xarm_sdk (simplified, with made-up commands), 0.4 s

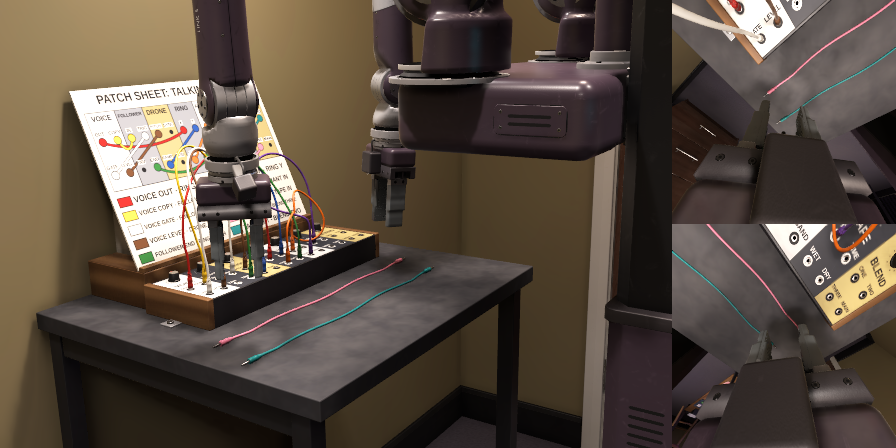R 369 -156 98, 4 6 -100, 87 -48 1, 41. L 361 224 107, 4 -4 -100, -74 -68 0, 40. Base. Camera -351 953 409, 58 -78 -24, -80 -59 -3
right.set_servo_cartesian([368.8, -155.8, 97.6, 179.5, -4.0, 61.0])
right.set_gripper_position(366)
left.set_servo_cartesian([360.8, 223.8, 107.1, 180.0, -3.1, -47.5])
left.set_gripper_position(361)
base.move(0.0, 0.0, 0.0)

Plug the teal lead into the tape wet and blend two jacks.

right.set_servo_cartesian([354.2, -161.6, 95.5, 179.3, 8.5, 69.6])
left.set_servo_cartesian([347.3, 234.5, 100.4, 179.8, 9.5, -59.7])
